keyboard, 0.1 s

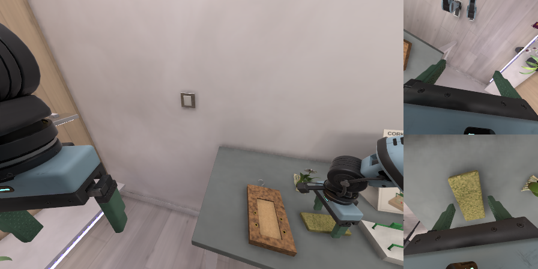R 411 462 251, 16 99 -2, 12 0 99, 76. L -181 208 104, 0 100 0, -100 0 -10, 110. Base. Head -6 29. Camera 492, 0 49 87, 100 0 0

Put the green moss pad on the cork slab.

R> a1 f3 x1
